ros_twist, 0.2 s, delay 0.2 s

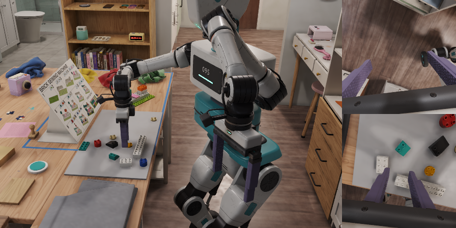R 431 -144 93, 0 -1 -100, -42 -91 1, 43. L 355 471 287, 0 0 -100, 0 -100 0, 128. Base. Camera 838 1064 861, -41 -79 -45, -89 45 1

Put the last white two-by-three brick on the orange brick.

right_twist: {linear: {x: 0.019, y: 0.043, z: -0.046}, angular: {x: 0.00, y: 0.00, z: 0.02}}
right_gripper: {position: 0.043}
left_twist: {linear: {x: 0.000, y: 0.000, z: 0.000}, angular: {x: 0.00, y: 0.00, z: 0.00}}
left_gripper: {position: 0.128}
cmd_vel: {linear: {x: 0.000, y: 0.000}, angular: {z: 0.00}}
